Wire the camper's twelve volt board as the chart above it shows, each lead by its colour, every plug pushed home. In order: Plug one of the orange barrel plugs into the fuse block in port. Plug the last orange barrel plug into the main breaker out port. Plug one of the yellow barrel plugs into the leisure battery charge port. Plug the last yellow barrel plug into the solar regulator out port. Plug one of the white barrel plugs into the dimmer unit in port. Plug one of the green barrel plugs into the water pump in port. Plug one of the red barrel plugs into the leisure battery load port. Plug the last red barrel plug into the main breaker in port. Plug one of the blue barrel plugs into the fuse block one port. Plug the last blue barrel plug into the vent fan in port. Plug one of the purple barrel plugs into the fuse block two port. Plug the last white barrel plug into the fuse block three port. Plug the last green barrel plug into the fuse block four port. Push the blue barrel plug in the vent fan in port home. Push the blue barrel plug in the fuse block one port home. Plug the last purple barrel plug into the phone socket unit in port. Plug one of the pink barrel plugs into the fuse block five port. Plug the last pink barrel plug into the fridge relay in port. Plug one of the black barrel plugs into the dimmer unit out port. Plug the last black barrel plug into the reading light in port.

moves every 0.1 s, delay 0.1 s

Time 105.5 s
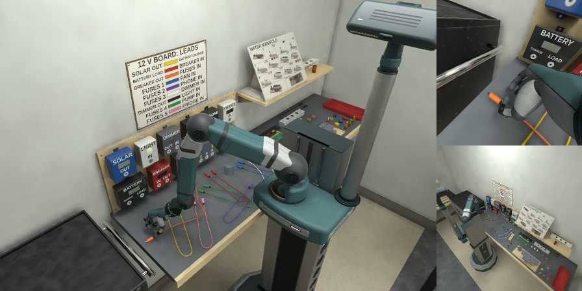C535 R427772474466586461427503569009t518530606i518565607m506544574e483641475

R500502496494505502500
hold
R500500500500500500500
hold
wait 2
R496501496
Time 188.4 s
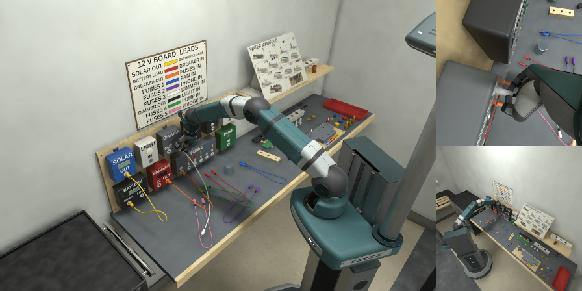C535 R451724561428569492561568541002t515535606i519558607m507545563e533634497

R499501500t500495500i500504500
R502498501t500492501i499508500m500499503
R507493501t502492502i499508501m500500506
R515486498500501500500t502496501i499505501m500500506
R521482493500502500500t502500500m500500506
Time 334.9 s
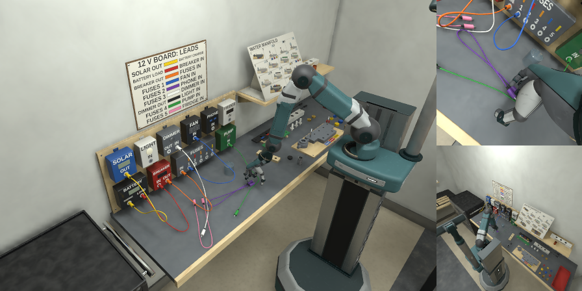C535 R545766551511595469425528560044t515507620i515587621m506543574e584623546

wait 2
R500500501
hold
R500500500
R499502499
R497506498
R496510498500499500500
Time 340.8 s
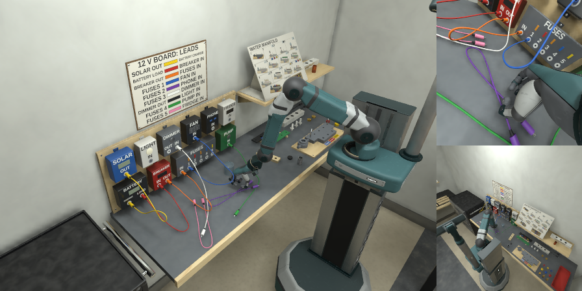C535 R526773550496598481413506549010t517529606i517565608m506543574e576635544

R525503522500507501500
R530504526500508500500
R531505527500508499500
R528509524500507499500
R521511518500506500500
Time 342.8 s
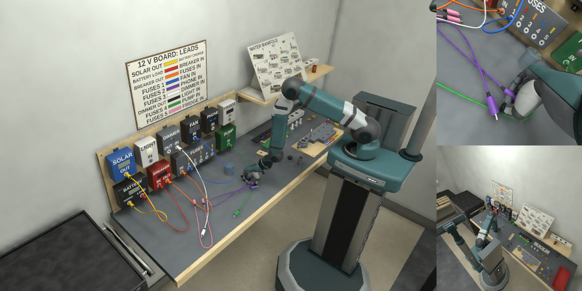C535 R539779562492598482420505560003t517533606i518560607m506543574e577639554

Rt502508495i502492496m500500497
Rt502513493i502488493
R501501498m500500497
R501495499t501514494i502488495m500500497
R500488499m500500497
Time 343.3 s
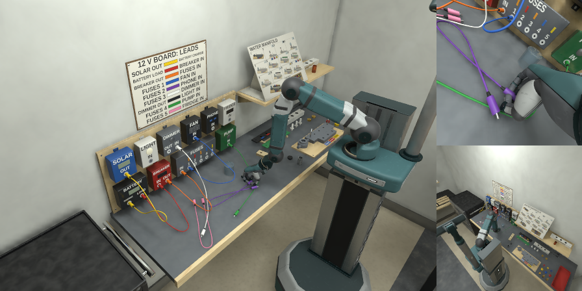C535 R540779562493598481420506560000t518535605i518558606m506543570e577639554

R499483500t501510495i502491496m500500497
R500483499t501505498i501495498m500500497
R500489500m500500497
Rm500500497
Rm500500497
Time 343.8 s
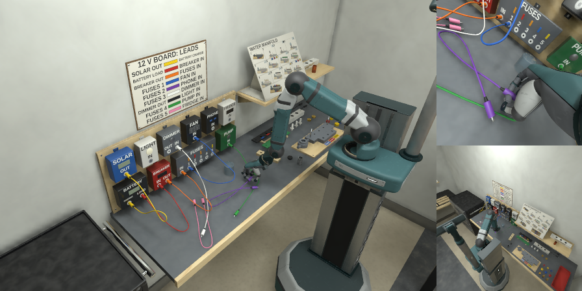C535 R540773562493598481420506560001t517535606i518558607m506543565e580633553

hold
Rm500501499
hold
hold
hold
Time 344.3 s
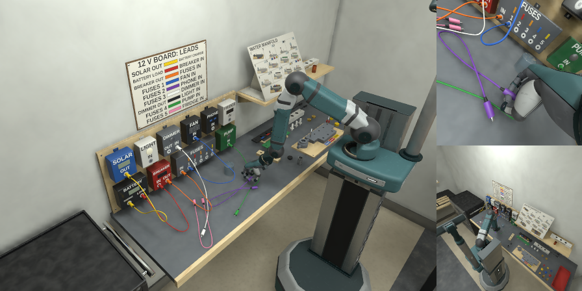C535 R540773562493598481420506560002t517535606i518558607m506544563e580633553

hold
R501493498
R501485497500499500500
R503474495
R504464493500498500500
R504457492501497500500
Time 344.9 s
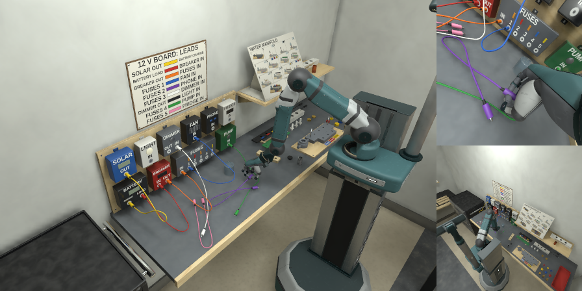C535 R541765560493598481419506559002t517535606i518558607m506544563e585623550

R502454490502495501500t502507496i502493496m500501499
R496453487509486503500t502509495i502492495
R489454483517476505500t502510495i502490494
R483460481523470507500t501511495i501489494
R480466480526468508500t502513494i501488493
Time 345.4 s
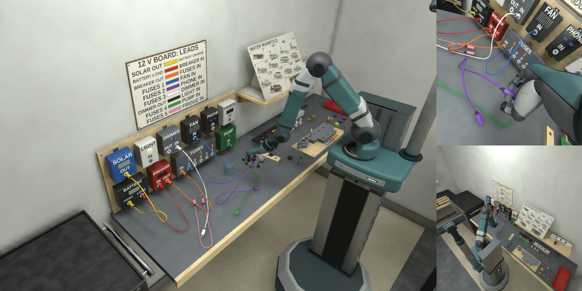C535 R538740554491600497407492536001t518535605i520558607m506545562e599606540

R479469480529468509500t502514493i502487493
R479470480531469510500t503515493
R479470479532471511500i503486493
R479469479533473512500
R479467479534475512500
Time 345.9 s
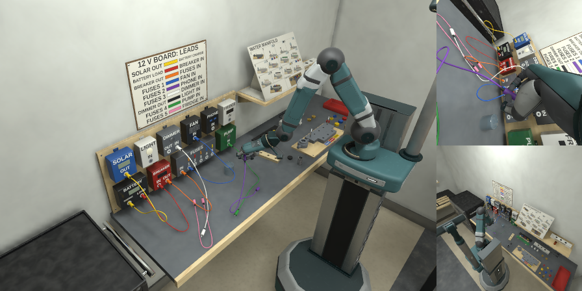C535 R526723546464585539408474471001t518536606i518558607m506545562e603602532

R479463479535477513500
R481455480535480513500
R483447482532483512500
R487440487525488509500
R491436491518492505500
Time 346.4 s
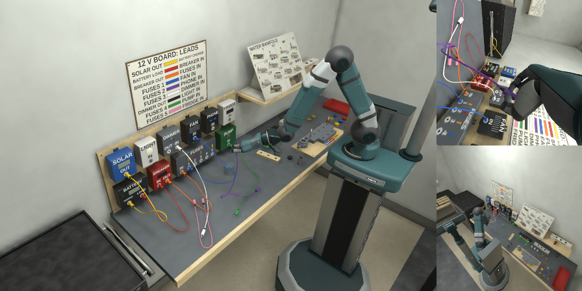C535 R514694537430539560433492426001t518536606i518558607m506545562e613596527

R495433495511495502500
R498432498506498500500
R499435499503499499500
R500440500502499498500
R500451500
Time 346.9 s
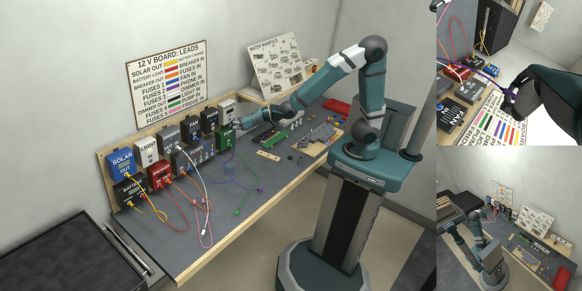C535 R513660536427531560437501423001t518536606i518558607m506545562e641588526

R500462501
R499469501500500500500
R499471500t501510495i502489494
R500473500t501506497i502493496
R500472500i501494496
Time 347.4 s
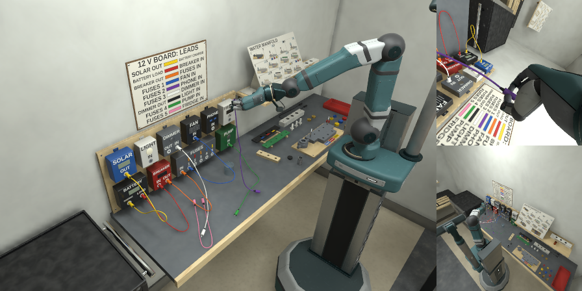C535 R513642536427531561437502423002t518535606i518558608m506545562e650588526

R499466501
R499460500
R500457500
R500456500t501508496i502492496
R500466500t501507497
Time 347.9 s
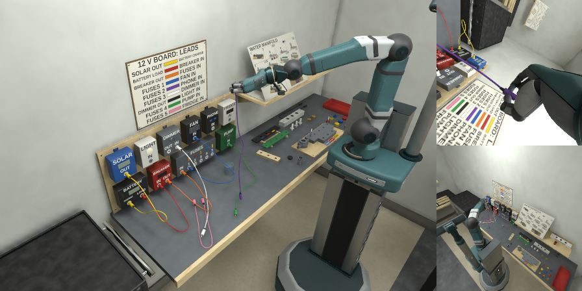C535 R513622536427531561437502423002t518535606i519558607m506545562e656588525

R500479500t501509496
R500490500t501511495i501490494
Rt501507498i500493497
hold
Ri501494497
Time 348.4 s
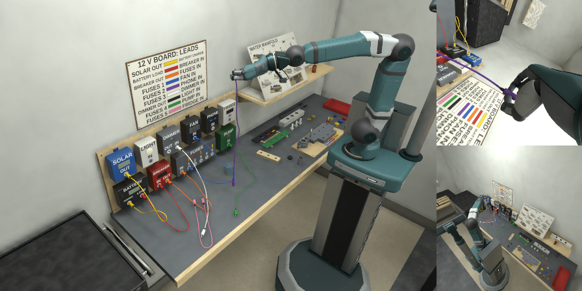C535 R513616536427531561437502423002t517535607i518558607m506545562e656588525

Rt501507496
hold
hold
hold
hold
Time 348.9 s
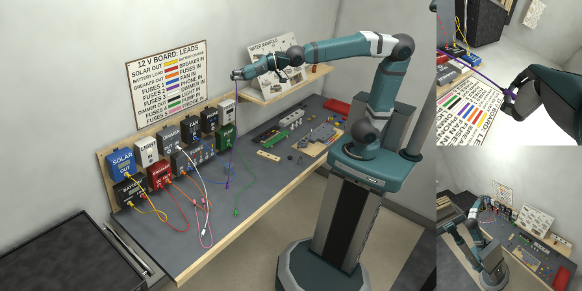C535 R513616536427531561437502423002t517535606i518558607m506545562e656588525

hold
hold
hold
hold
hold
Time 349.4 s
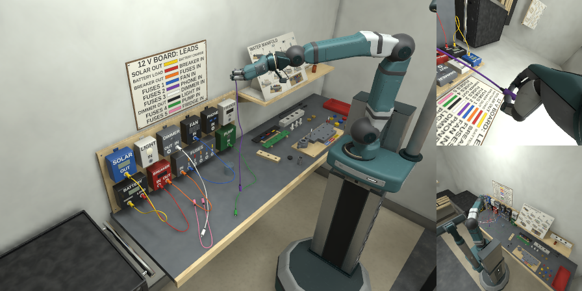C535 R513616536427531561437502423002t517535606i518558607m506545562e656588525

hold
hold
hold
hold
hold
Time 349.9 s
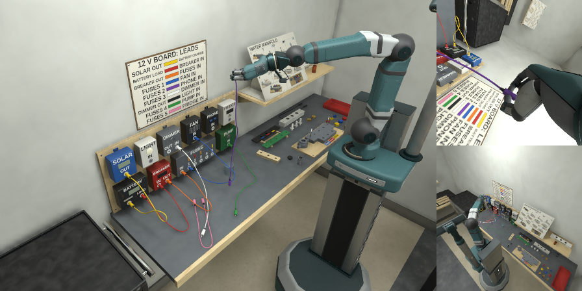C535 R513616536427531561437502423002t517535606i518558607m506545562e656588525

hold
hold
hold
hold
hold
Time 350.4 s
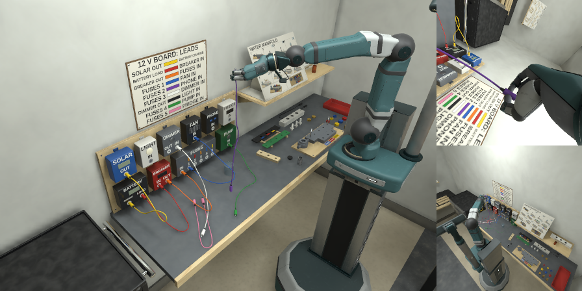C535 R513616536427531561437502423002t517535606i518558607m506545562e656588525

hold
hold
hold
hold
hold
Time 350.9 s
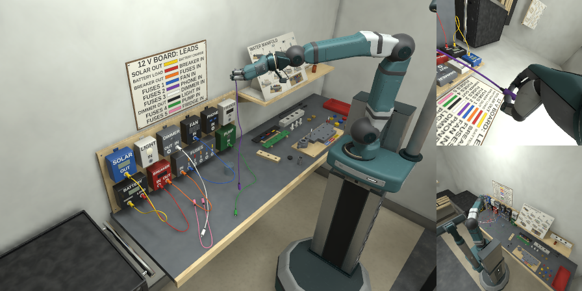C535 R513616536427531561437502423002t517535606i518558607m506545562e656588525

hold
hold
hold
hold
hold
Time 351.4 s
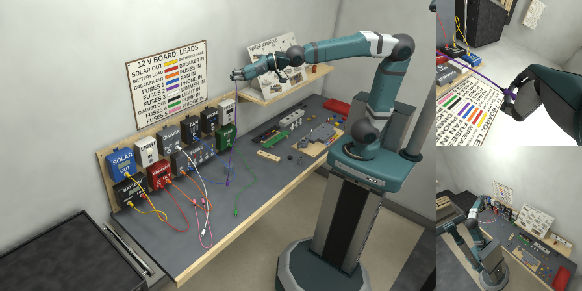C535 R513616536427531561437502423002t517535606i518558607m506545562e656588525

hold
hold
hold
hold
hold
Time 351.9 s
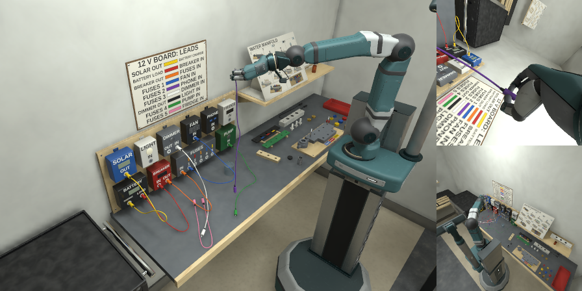C535 R513616536427531561437502423002t517535606i518558607m506545562e656588525

hold
hold
hold
hold
hold
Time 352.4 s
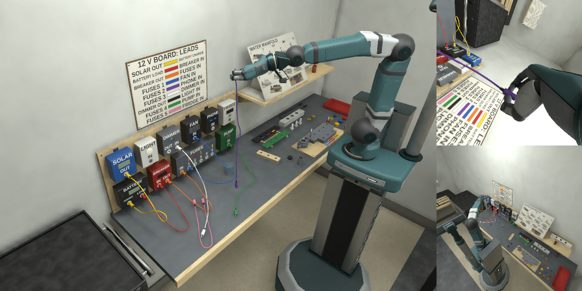C535 R513616536427531561437502423002t517535606i518558607m506545562e656588525

hold
hold
hold
hold
hold
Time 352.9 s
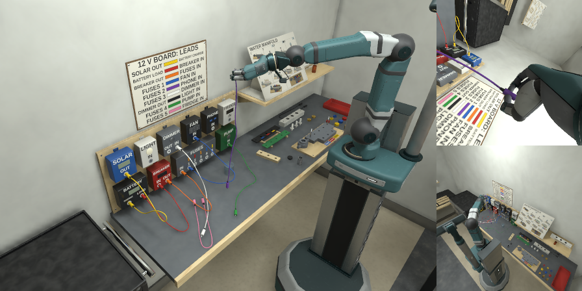C535 R513616536427531561437502423002t517535606i518558607m506545562e656588525

hold
hold
hold
Rt502507497
hold
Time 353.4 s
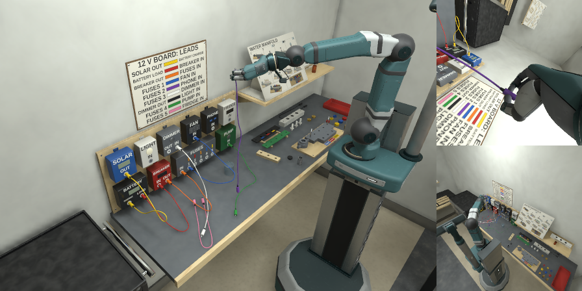C535 R513616536427531561437502423002t517535606i518558607m506545562e656588525

hold
hold
hold
hold
hold
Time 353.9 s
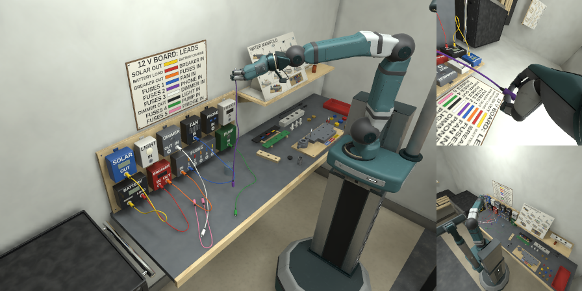C535 R513616536427531561437502423002t518534606i518558607m506545562e656588525

hold
hold
hold
hold
hold
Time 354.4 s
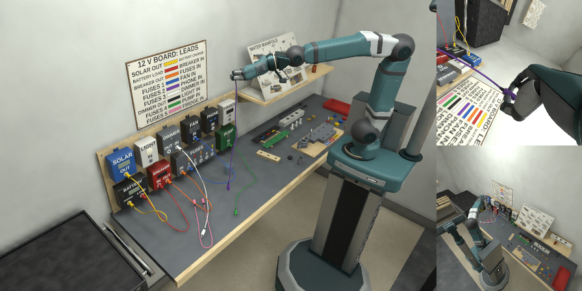C535 R513616536427531561437502423002t518534606i518558607m506545562e656588525

hold
hold
hold
hold
hold
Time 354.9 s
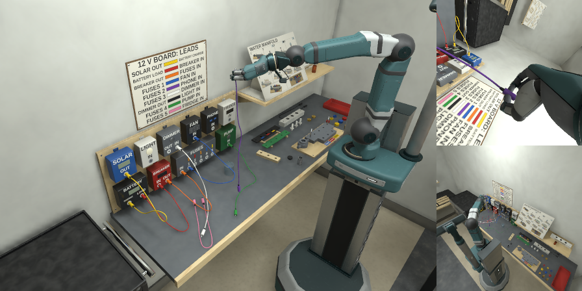C535 R513616536427531561437502423002t518534606i518558607m506545562e656588525

hold
hold
hold
hold
hold
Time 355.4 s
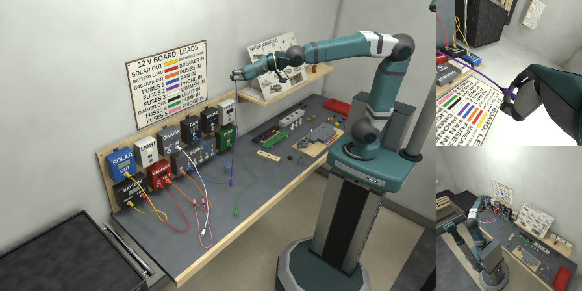C535 R513616536427531561437502423002t518534606i518558607m506545562e656588525

hold
hold
hold
hold
hold
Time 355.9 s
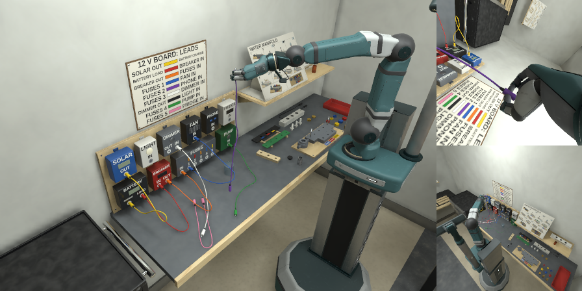C535 R513616536427531561437502423002t518534606i518558607m506545562e656588525

hold
hold
hold
hold
hold
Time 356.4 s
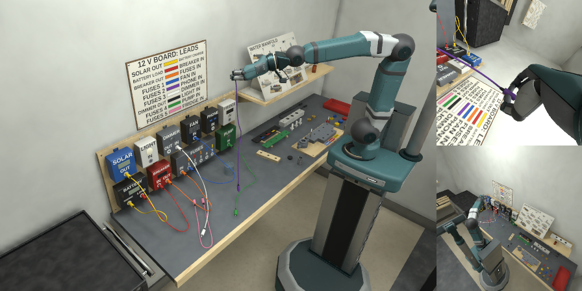C535 R513616536427531561437502423002t518534606i518558607m506545562e656588525

hold
hold
hold
hold
hold
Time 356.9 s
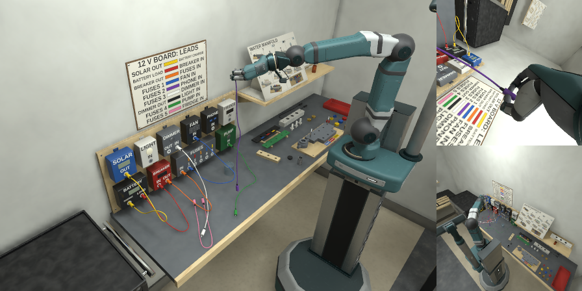C535 R513616536427531561437502423002t518534606i518558607m506545562e656588525

hold
hold
hold
hold
hold
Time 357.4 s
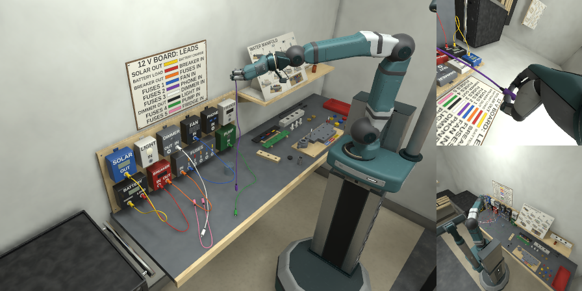C535 R513616536427531561437502423002t518534606i518558607m506545562e656588525

Rt500506497i501493496
hold
hold
hold
hold
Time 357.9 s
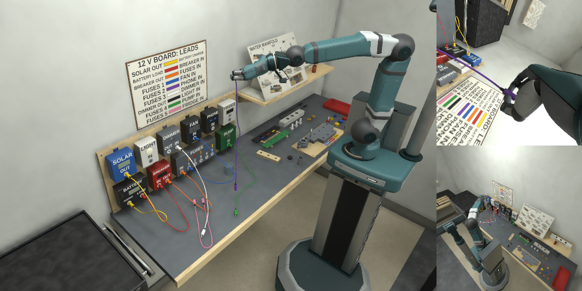C535 R513616536427531561437502423002t517534606i518558607m506545562e656588525

hold
hold
hold
hold
hold
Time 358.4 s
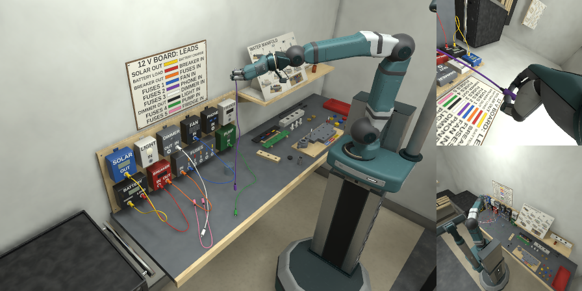C535 R513616536427531561437502423002t517534606i518558607m506545562e656588525

hold
hold
hold
hold
hold
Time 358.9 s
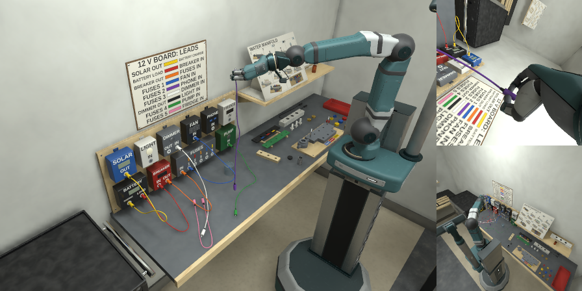C535 R513616536427531561437502423002t517534606i518558607m506545562e656588525

R498502500501500500500
R497504498501499500500
R495507496501499500500
R494509494501498500500
R492511493502498500500
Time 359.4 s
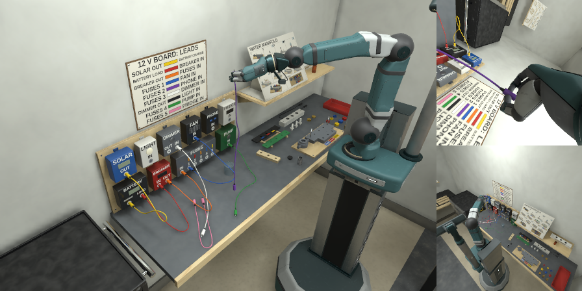C535 R511618535426530560438503422002t517534606i518558607m506545562e654588525

R492511493502498500500
R492512493502498500500
R492512492502498500500
R492511492501498500500
R492511493501498500500
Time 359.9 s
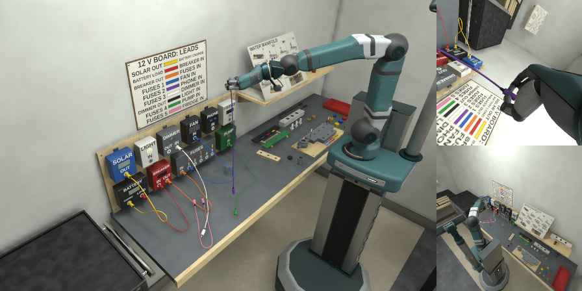C535 R507624531424528558441506420002t517534606i518558607m506545562e649588526

R492512493502498500500
R493512493502498500500
R496516495
R501521499501499500500
R510527507502501500500
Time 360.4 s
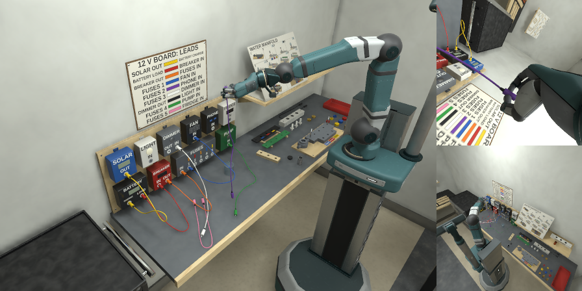C535 R504631528422527557443508418002t517534606i518558607m506545562e645588525

R520531516501502500500
R529534524500505500500t501508497
R534534530500506500500t502509496i502492496
R537534534500508500500t502511495i502490495
R538534538500509499500t502512494i502489494
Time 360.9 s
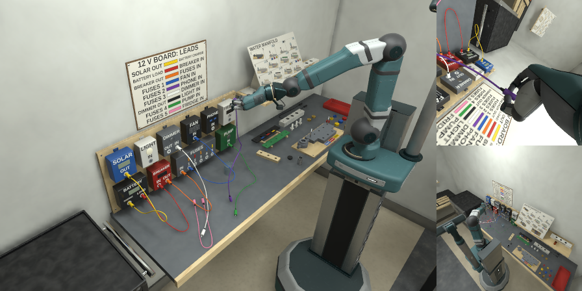C535 R519650541428526564436508424002t518535606i519558607m506545562e652588525

R537535540498510498500t502514493i502488492
R535538542495512496500t502515492i503487492
R531541543491514493500
R527544544488516490500
R525546545485518490500
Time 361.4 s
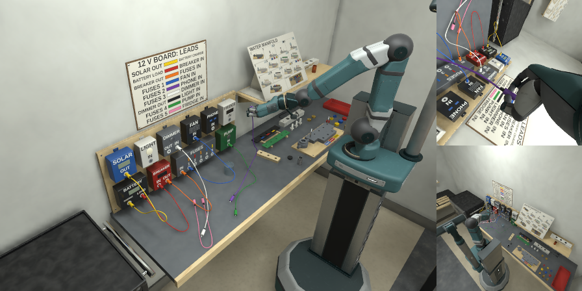C535 R537671561446540574421507439001t518535606i518557607m506545562e652588525

R523548545484519490500
R519549543485518492500
R515550541487517493500
R511552540488516495500
R509554538489515496500
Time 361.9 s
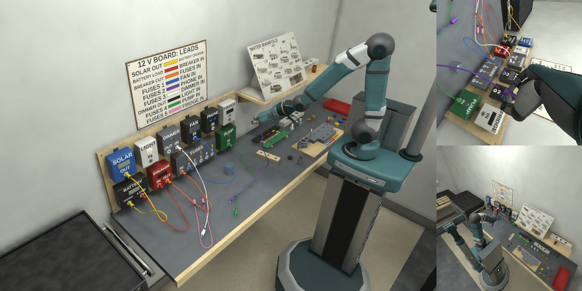C535 R547696580473563573408506462001t518535606i518558607m506545562e634590533

R508555538489515497500
R507554537490515497500
R505553537490514498500
R502553536491514499500
R497551535492512499500
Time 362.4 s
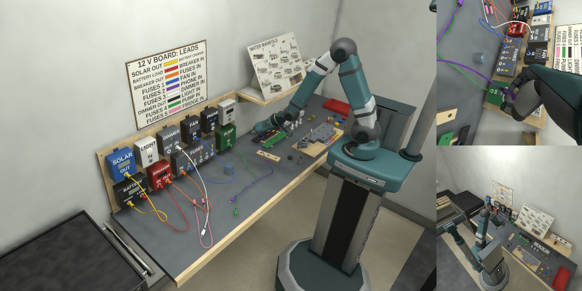C535 R551727600497578563401505488001t518535606i518558607m506545562e611602552

R492550535493511499500
R488548535493510500500
R486547534494509500500
R485547533494508500500
R485546533495508500500
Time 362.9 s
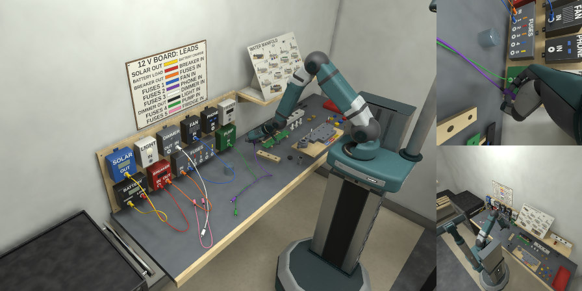C535 R546753617508585552400506505001t518535606i519558607m506545562e597623570

R486544532495508501500
R488541529495507501500
R492533522497505501500
R496524515499503501500
R499518510
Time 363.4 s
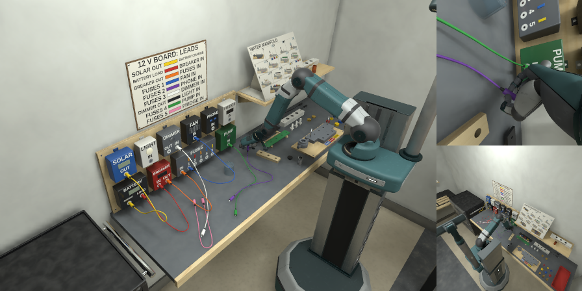C535 R542772630513588545401506516001t518535606i519558607m506545562e591642580

R501515508500501500500t502513494i503488493
R501513507500501500500t501508496i502491495
R501511506t501506498i501494497
R501507504
Rt501508497i501492496
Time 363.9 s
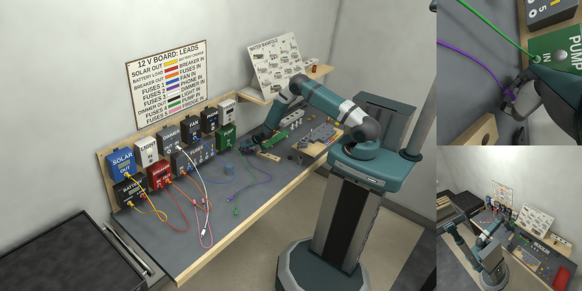C535 R542778633513588545402506517002t517534606i518558607m506545562e591648582

Rt502510495i502490494
Rt502512494i502489493
Rt503513494i503488493
Rt501507497i501493496
Rt500501500i499499500
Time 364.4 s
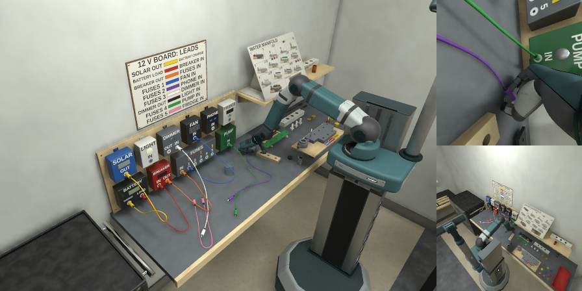C535 R542778634513588546402505518001t517535606i523557607m506545562e591648582

R501503499500500500500t500498500i496502500
Rt500496500i499504500
Rt500492500i498509500m500499502
Rt500492500i498511501m500499505
Ri498510501m500499506
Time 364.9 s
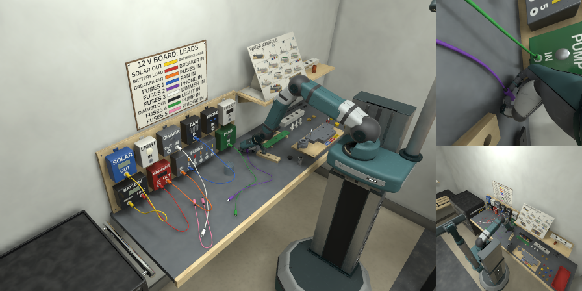C535 R542778633513588545402505518011t516528606i518564607m506545564e591649582

Rt501498500i499507501m500500506
Rt501500500i499505501m500500506
Rm500500505
hold
Ri499501501
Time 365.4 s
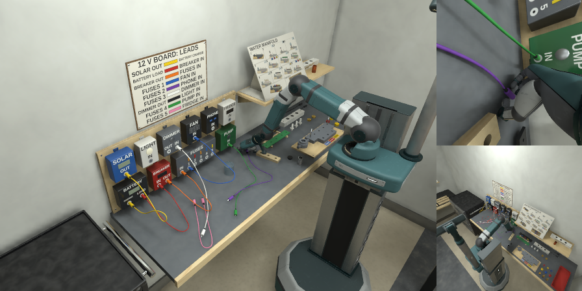C535 R542778633513588546402505518018t517525606i517571607m506544573e591649582

Ri499500502
R501499501t500504500i500497501m500500501
R501495501i500496501
R501489501i501495500
R500481501t500498500i500499499
R502479498t500503499i501495498m500500498
